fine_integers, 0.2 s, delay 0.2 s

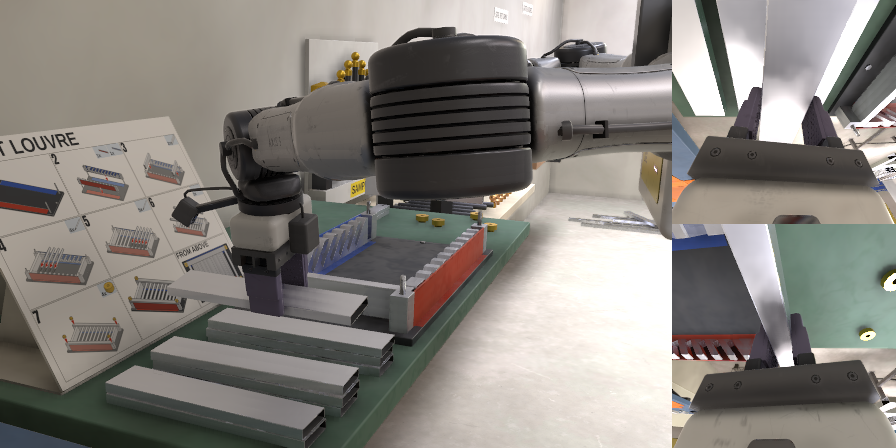R 453 -404 114, 1 7 -100, -1 -100 -7, 18. L 490 272 104, -2 -16 -99, -12 -98 16, 49. Base. Camera 199 1008 365, 29 -93 -23, -95 -30 2
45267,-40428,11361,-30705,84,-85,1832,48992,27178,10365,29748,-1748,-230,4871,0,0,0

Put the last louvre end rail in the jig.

44717,-33056,11974,-29969,1308,-102,1034,47860,16507,11729,28045,-1658,-295,3983,-1,1,0
